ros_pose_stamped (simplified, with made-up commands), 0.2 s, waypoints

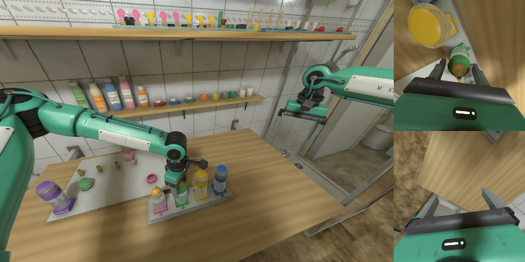R 581 -364 1168, 0 0 -100, 47 88 0, 110. L 457 77 987, 0 0 -100, -95 32 0, 66. Base. Camera 144 1 1458, 83 2 -55, 3 -100 0
right_pose: {position: {x: 0.5808, y: -0.3637, z: 1.1677}, orientation: {x: -0.242, y: -0.970, z: -0.001, w: 0.001}}
right_gripper: {position: 0.1100}
left_pose: {position: {x: 0.4571, y: 0.0766, z: 0.9867}, orientation: {x: 0.582, y: -0.813, z: -0.001, w: 0.000}}
left_gripper: {position: 0.0663}
base: {forward: 0.0000, left: 0.0000, turn_left: 0.000}

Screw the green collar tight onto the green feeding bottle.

right_pose: {position: {x: 0.5808, y: -0.3640, z: 1.1675}, orientation: {x: -0.242, y: -0.970, z: 0.000, w: 0.001}}
left_pose: {position: {x: 0.4572, y: 0.0768, z: 0.9870}, orientation: {x: 0.582, y: -0.813, z: -0.002, w: 0.000}}
left_gripper: {position: 0.0413}
base: {forward: 0.0003, left: 0.0000, turn_left: 0.000}
